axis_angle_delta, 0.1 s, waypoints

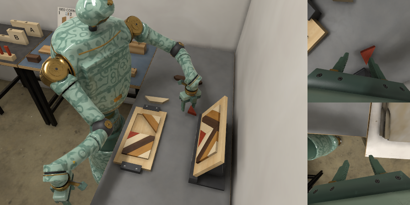R 354 -495 93, -2 0 -100, 66 -75 -1, 60. L 447 258 57, 0 -1 -100, 45 89 -1, 59. Base. Camera 867 -592 1063, -43 54 -72, 78 62 0

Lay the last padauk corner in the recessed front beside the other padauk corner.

right position: 0.0 0.0 0.0; rotation: -0.33 -0.50 0.80 0.4
left position: 0.6 1.4 -0.2; rotation: 0.08 -0.11 -0.99 4.2
base: 0.0 0.0 0.0
